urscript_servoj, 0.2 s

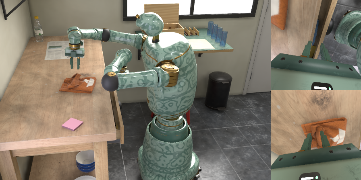R joints 109 29 -76 81 -132 124 110, 603 -150 978, 6 8 -99, -98 20 -5, 30. L joints 108 19 -85 134 126 -123 67, 372 45 915, 26 1 -97, -97 0 -26, 30. Torso joints 202. Base. Camera 504 1521 1737, -15 -86 -49, -99 16 1
servoj([1.8984, 0.5052, -1.3333, 1.4075, -2.3104, 2.1686, 1.9255]) # right
rq_move(186) # right
servoj([1.8921, 0.3306, -1.4778, 2.3369, 2.2042, -2.1451, 1.1665]) # left
rq_move(185) # left
set_torso([0.202])
set_base([0.000, 0.000, 0.0000])

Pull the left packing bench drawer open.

servoj([1.8843, 0.3312, -1.4842, 2.3435, 2.1935, -2.1432, 1.1708]) # left
set_base([0.000, 0.000, -0.0002])
